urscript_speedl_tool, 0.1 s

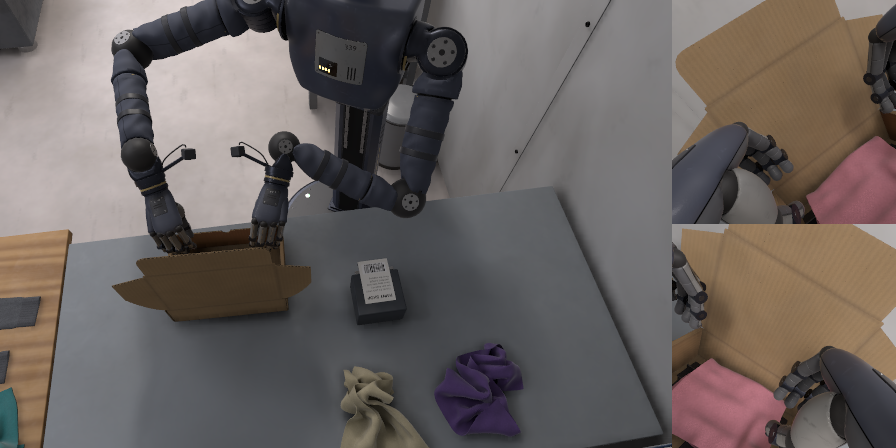R -317 1013 528, 25 96 -11, 23 -17 -96, 21, tips 15 29 124, 21 65 125, 4 65 125, -13 65 121, -28 67 109. L -157 1013 533, -20 92 -33, 9 35 93, 30, tips 15 -24 124, 21 -69 125, 4 -69 125, -12 -70 122, -28 -71 109. Base. Camera 1196, 2 87 49, 100 -3 0

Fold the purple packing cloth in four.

speedl(in_tool([0.107, -0.129, -0.011, -0.04, -0.03, 0.17]), a=5) # right
rq_move(199) # right
set_thumb([0.000, 0.000, 0.000]) # right
set_index([0.000, 0.000, 0.000]) # right
set_middle([0.000, 0.000, 0.000]) # right
set_ring([0.000, 0.000, 0.000]) # right
set_little([0.000, 0.000, 0.000]) # right
speedl(in_tool([-0.051, 0.049, -0.045, -0.02, 0.04, 0.08]), a=5) # left
rq_move(172) # left
set_thumb([0.000, 0.000, 0.000]) # left
set_index([0.000, 0.000, 0.000]) # left
set_middle([0.000, 0.000, 0.000]) # left
set_ring([0.000, 0.000, 0.000]) # left
set_little([0.000, 0.000, 0.000]) # left
set_base([0.000, 0.000, 0.00])
